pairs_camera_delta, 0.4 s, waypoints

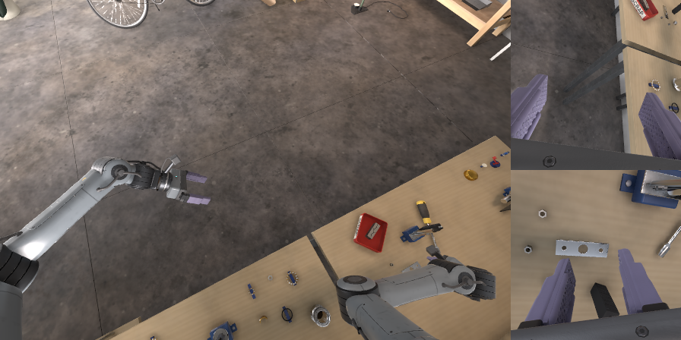R 639 357 773, 15 23 96, 68 -73 7, 45. L -183 69 746, 80 24 54, 28 66 -70, 94. Base. Camera 972, 0 -40 -92

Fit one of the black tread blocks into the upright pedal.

R: position x=+76 y=+57 z=-23 rotation rx=-11.5 ry=-19.2 rz=-38.2 | L: position x=+0 y=+0 z=+0
